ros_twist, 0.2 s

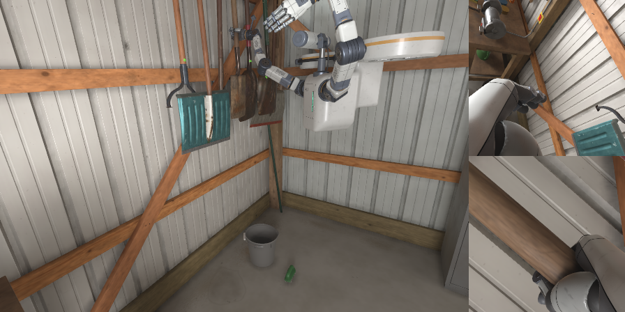R 448 -581 1844, 98 -16 9, -17 -97 18, 0, tips 36 69 94, 20 35 105, 5 29 79, -8 25 77, -18 29 88. L 355 211 1742, 44 -79 -43, -76 -58 30, 96, tips 15 12 123, 21 -106 124, 4 -106 125, -13 -107 122, -28 -104 102. Camera 675 1233 1533, -12 -94 -31, -99 14 -5

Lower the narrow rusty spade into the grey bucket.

right_twist: {linear: {x: 0.007, y: 0.004, z: 0.023}, angular: {x: 0.00, y: 0.00, z: 0.00}}
right_gripper: {position: 0.000}
right_thumb: {thumb_x: 0.000, thumb_y: 0.000, thumb_z: 0.000}
right_index: {index_x: 0.000, index_y: 0.000, index_z: 0.000}
right_middle: {middle_x: 0.000, middle_y: 0.000, middle_z: 0.000}
right_ring: {ring_x: 0.000, ring_y: 0.000, ring_z: 0.000}
right_little: {little_x: 0.000, little_y: 0.000, little_z: 0.000}
left_twist: {linear: {x: 0.000, y: 0.000, z: 0.000}, angular: {x: 0.00, y: 0.00, z: 0.00}}
left_gripper: {position: 0.096}
left_thumb: {thumb_x: 0.000, thumb_y: 0.000, thumb_z: 0.000}
left_index: {index_x: 0.000, index_y: 0.000, index_z: 0.000}
left_middle: {middle_x: 0.000, middle_y: 0.000, middle_z: 0.000}
left_ring: {ring_x: 0.000, ring_y: 0.000, ring_z: 0.000}
left_little: {little_x: 0.000, little_y: 0.000, little_z: 0.000}
